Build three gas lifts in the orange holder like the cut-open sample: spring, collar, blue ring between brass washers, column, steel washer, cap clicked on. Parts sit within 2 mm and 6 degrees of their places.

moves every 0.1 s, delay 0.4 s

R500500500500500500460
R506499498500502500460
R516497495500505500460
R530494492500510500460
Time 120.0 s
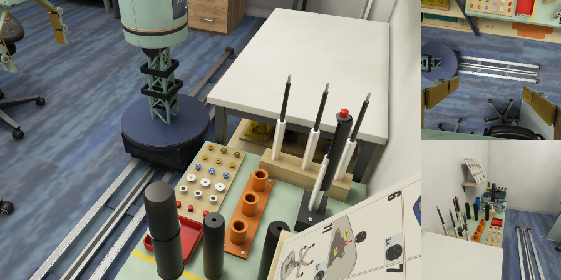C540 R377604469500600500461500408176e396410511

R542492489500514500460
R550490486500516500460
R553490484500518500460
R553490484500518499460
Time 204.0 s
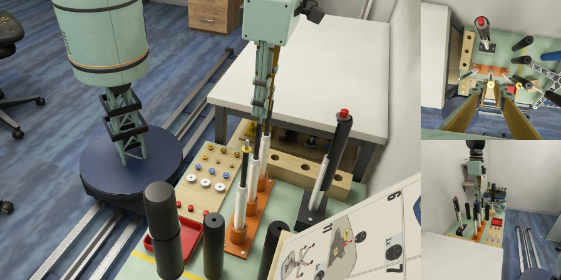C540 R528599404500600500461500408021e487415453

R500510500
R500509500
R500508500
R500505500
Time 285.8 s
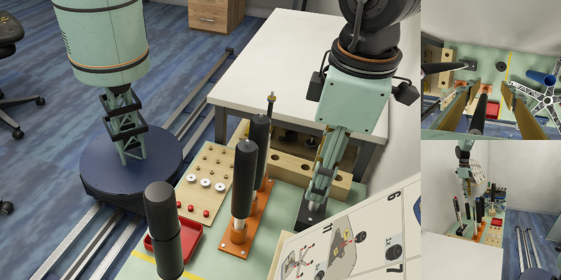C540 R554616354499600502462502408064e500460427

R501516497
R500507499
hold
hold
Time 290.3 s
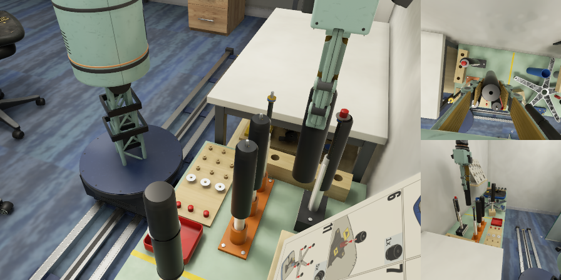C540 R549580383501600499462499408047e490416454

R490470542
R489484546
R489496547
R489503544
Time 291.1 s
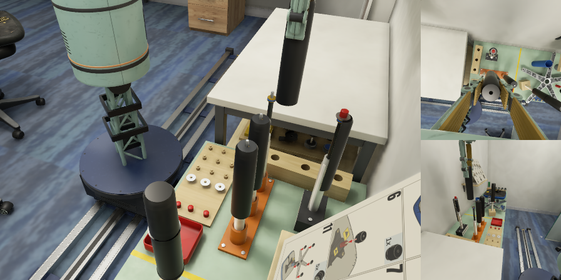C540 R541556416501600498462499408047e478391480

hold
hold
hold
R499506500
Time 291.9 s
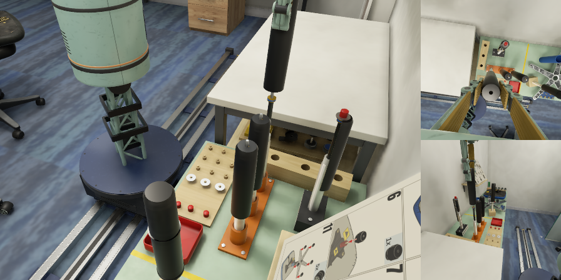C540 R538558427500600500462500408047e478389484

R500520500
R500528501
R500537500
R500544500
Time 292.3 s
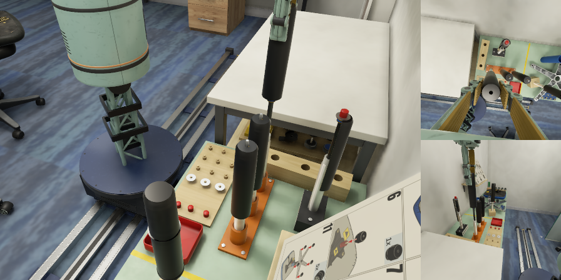C540 R538566427500600500462500408047e481393480

R500546500
R500540500
R500532500
R499526501
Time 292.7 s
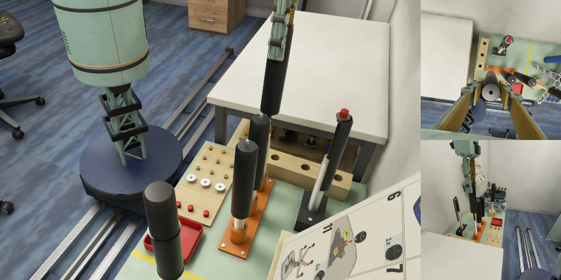C540 R538580427500600500462500408047e488401474

R499525501
R500526501
R500527500
R500529500
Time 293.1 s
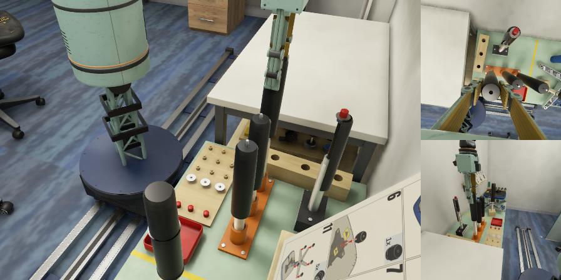C540 R538596427500600500462500408047e495410467

R499526500
R500520500
R500514500
R500510501
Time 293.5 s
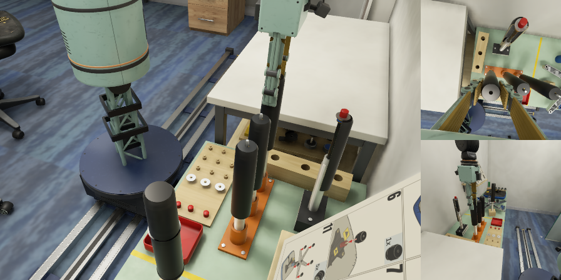C540 R538608427500600500462500408047e501419462

R500509501
R500505500
hold
hold
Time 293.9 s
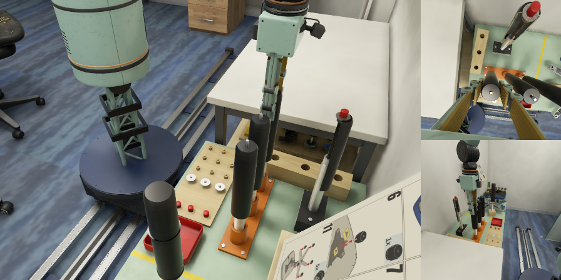C540 R538617427500600500462500408047e504424459

hold
hold
R500500500500500500512
hold
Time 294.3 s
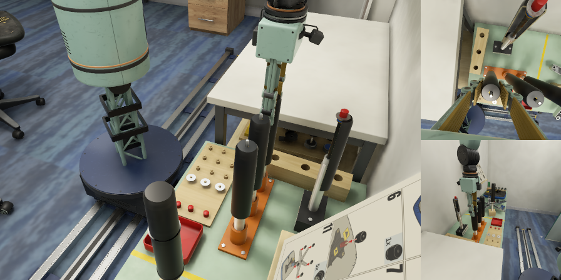C540 R538619427500600500462500408047e505426458

hold
hold
hold
hold
R494500503
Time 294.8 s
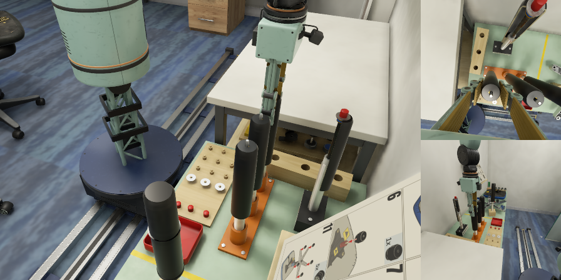C540 R538619427500600500462500408053e505426458

R486499506
R475502508
R465510507
R461522503
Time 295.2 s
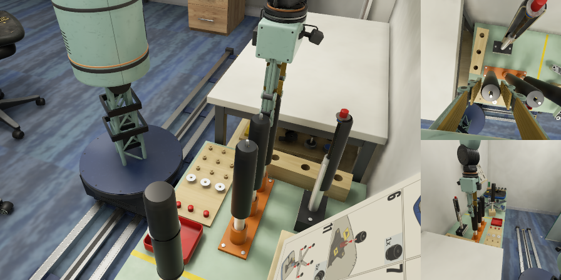C540 R536619428500600500462500408060e505425458

R462534496
R467543492
R472549491
R478551493
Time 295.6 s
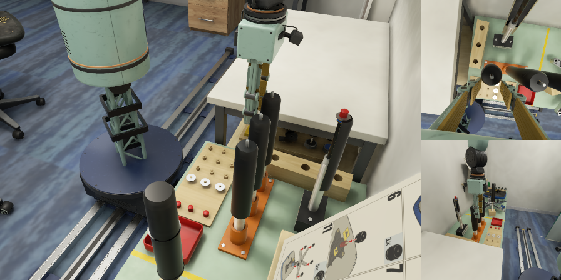C540 R524624430501600500462500408060e501426454

R483553495
R487554496
R490554497
R494554497
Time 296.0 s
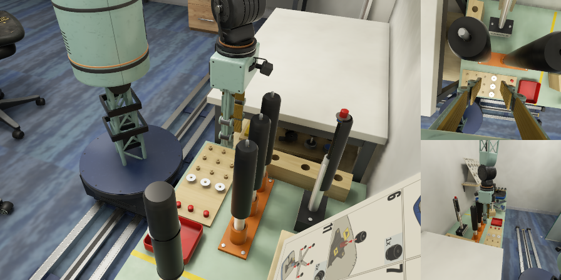C540 R511646426500600501462501408060e501442439

R496552499
R498543499
R499530500
R500517500
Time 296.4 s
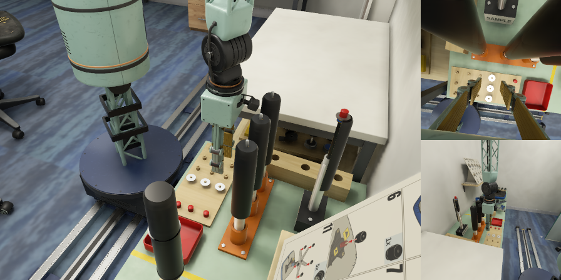C540 R507667425500600501462501408060e504464428

R500507500499501500500
hold
hold
hold
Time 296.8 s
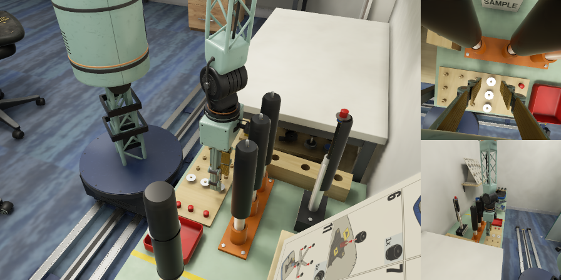C540 R506681425500600501462501408060e507478424

R500506500500500500482
R500511500
R500514499
R500511499500501499500
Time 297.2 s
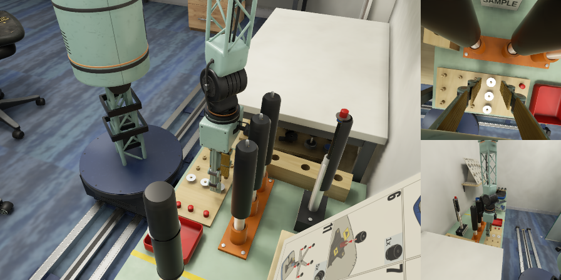C540 R507681425500600500461500408060e507479424

R500507500
hold
hold
hold
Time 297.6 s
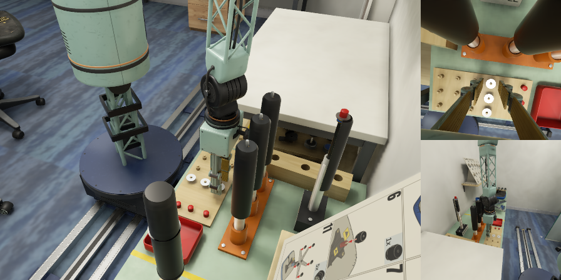C540 R507686424500600500461500408042e508484423

hold
hold
R500500499500500500482
hold
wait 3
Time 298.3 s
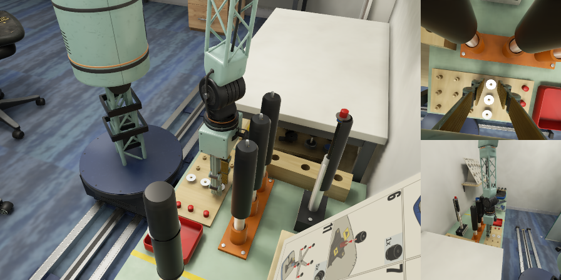C540 R507687425500600500460500408042e507484423

hold
R500495500500500500492
R500485500
R500471500
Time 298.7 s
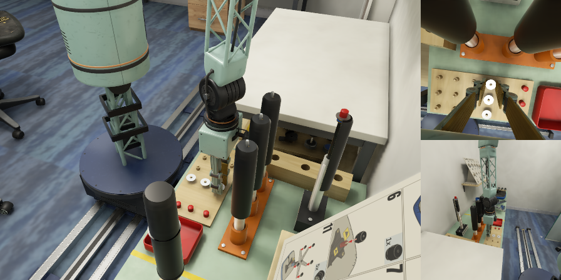C540 R507687424500600500460500408030e507484423

R500458499
R499449497
R498446495
R498445492
R497445489
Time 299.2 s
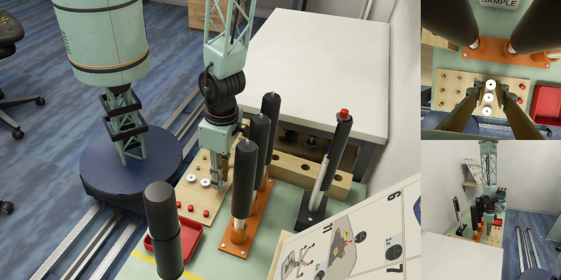C540 R507678424501600500460500408030e505473425

R496446485
R495448480
R494450476501499501500
R493451472
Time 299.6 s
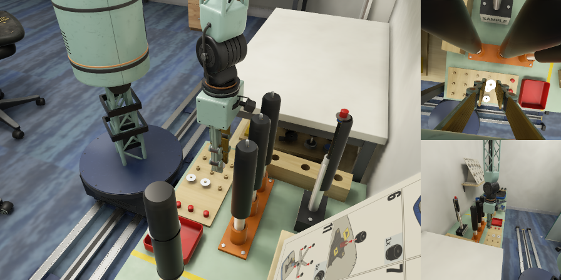C540 R506655422501600499460500408030e498450431

R492453471
R492453470
R494453469
R496454468
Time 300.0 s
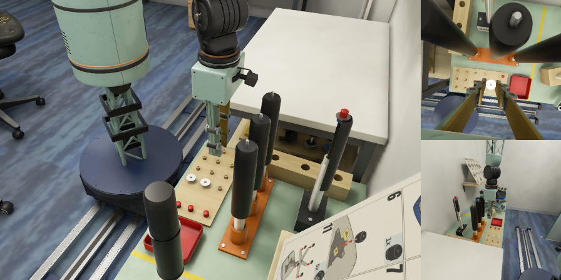C540 R504633413501600500461500408030e486432436

R503457466
R514461464
R525472465
R535486469
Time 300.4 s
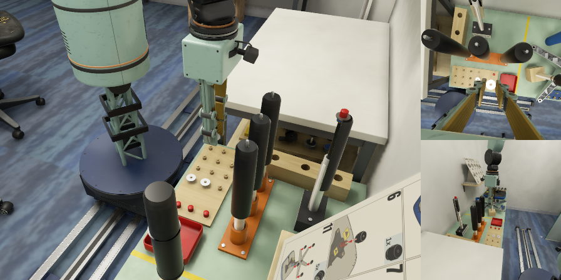C540 R501613401500600500461500408030e475419441

R536497476
R529502485
R517503493
R508502497
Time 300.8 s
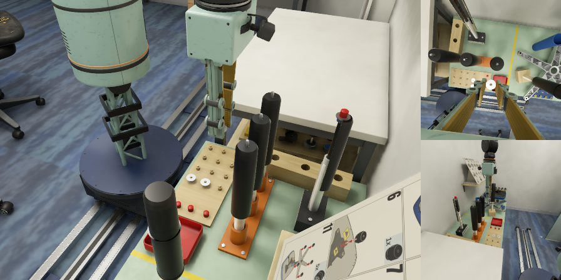C540 R507599386499600501461501408030e475417442

hold
hold
hold
R500505500
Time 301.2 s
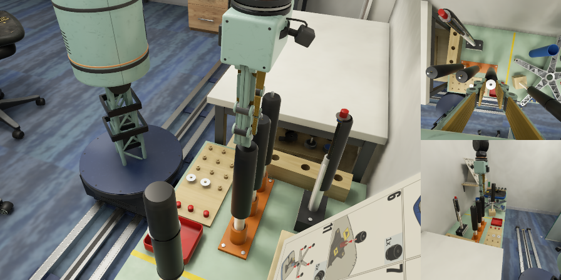C540 R518599381499600500461500408030e479421441

R500509500
R500512500
R500510500
R500506500
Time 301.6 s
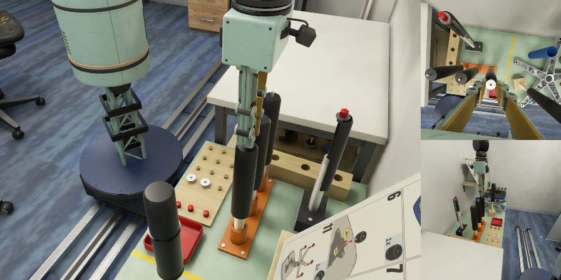C540 R518599381500600500461500408030e479421441

R500502500
hold
hold
R500501500500500500512
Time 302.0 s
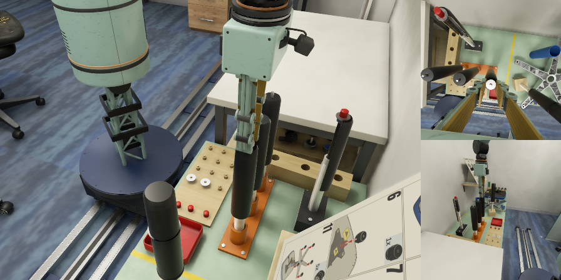C540 R518603381500600500461500408030e480424439

hold
hold
R500501500
R495500502
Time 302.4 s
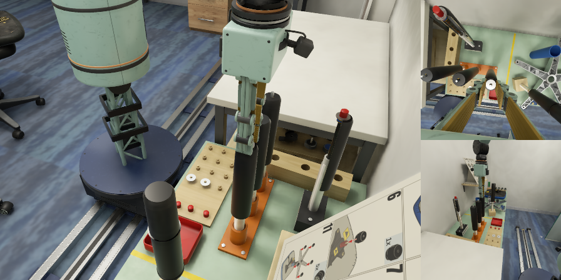C540 R518604381500600500461500408030e480424439

R486500506
R475503513
R466508520
R466519526
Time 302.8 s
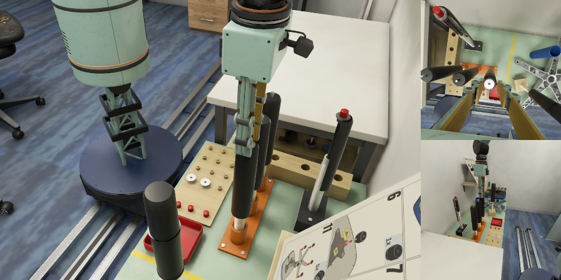C540 R518603381500600500461500408042e480423439

R473531530
R483541531
R490545531
R494547530
